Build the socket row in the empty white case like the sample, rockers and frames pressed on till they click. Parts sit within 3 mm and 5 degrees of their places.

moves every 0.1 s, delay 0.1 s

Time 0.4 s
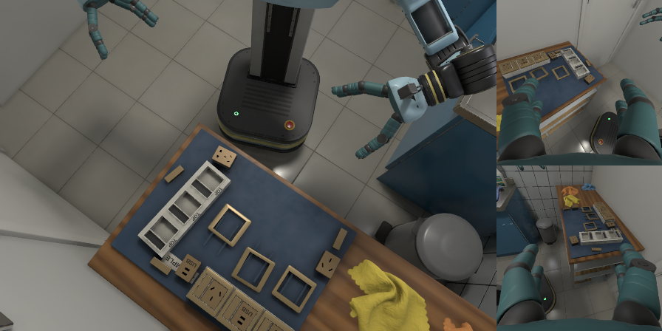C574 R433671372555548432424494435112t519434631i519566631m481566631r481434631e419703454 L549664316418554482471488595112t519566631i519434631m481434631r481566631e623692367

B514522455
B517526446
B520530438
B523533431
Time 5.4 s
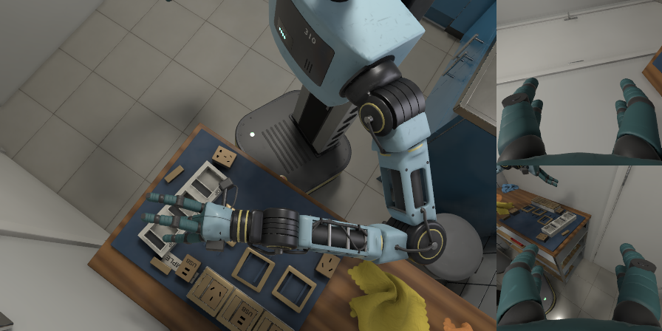C574 R437670400491549413400494507112t519434631i519566631m481566631r481434631e486703469 L461678271404523513524597507112t519566631i519434631m481434631r481566631e587689264

L528568508567486455500e503504503
L529556509558484459500e502505504
L529546511549485463500e501506504
L527536511541486467500e501506504
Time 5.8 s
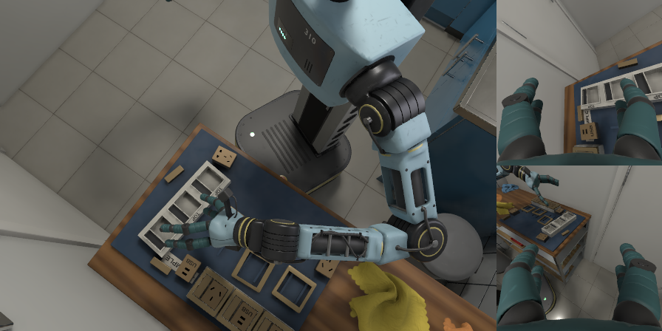C574 R437670400491549413400494507112t519434631i519566631m481566631r481434631e486703469 L470700275420553527554546570112t519566631i519434631m481434631r481566631e588691265

L525527511534488472500e500505503
L521520509526490477500e500503502
L516514507518493483500e500502501
L510508505511496489500
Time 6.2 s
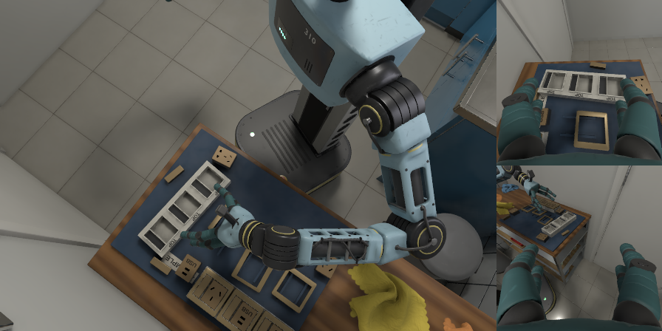C574 R437670400491549413400494507112t519434631i519566631m481566631r481434631e486703469 L478708278432563538552504585112t519566631i519434631m481434631r481566631e588692266

hold
L502501501502499498500
hold
hold
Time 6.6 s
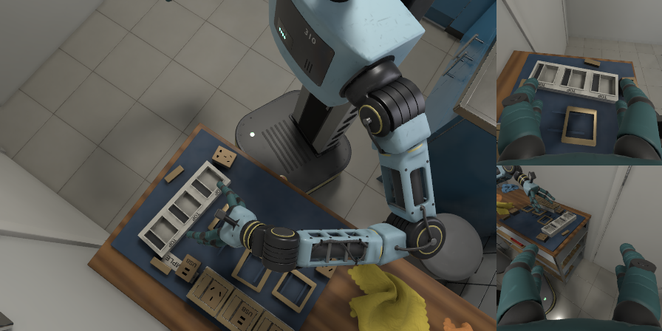C574 R437670400491549413400494507112t519434631i519566631m481566631r481434631e486703469 L479709279435564540550497586112t519566631i519434631m481434631r481566631e588692266

hold
hold
hold
L502499501
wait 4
